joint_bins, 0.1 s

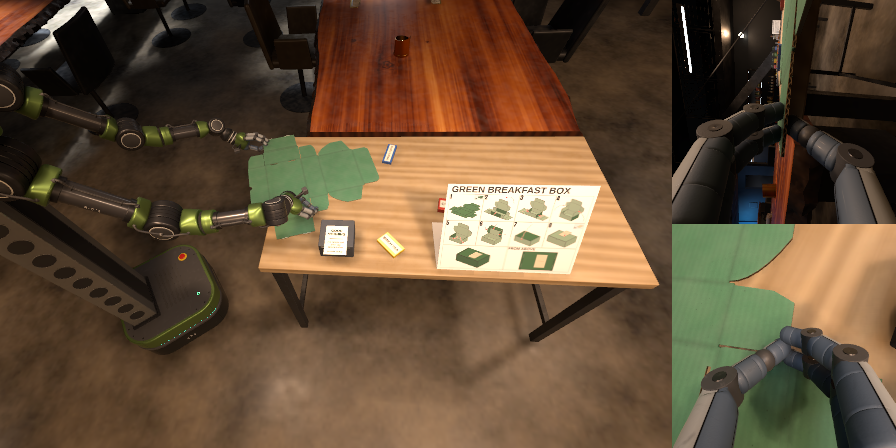R joints 27 36 55 55 -77 51, 766 -431 824, 64 -5 -77, -14 -99 -5, 0, tips 0 -3 145, 12 5 146, -12 5 146. L joints -3 31 45 44 -46 -64, 792 42 805, 72 -70 -3, -3 2 -100, 0, tips 0 7 145, 12 -7 146, -12 -7 146. Torso joints 561. Base. Camera 483 -1150 1817, 26 50 -82, 83 -55 -7

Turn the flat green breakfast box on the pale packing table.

128 128 128 128 128 128 0 128 128 128 128 128 128 128 128 128 128 128 128 128 128 128 0 128 128 128 128 128 128 128 128 128 128 132 142 123
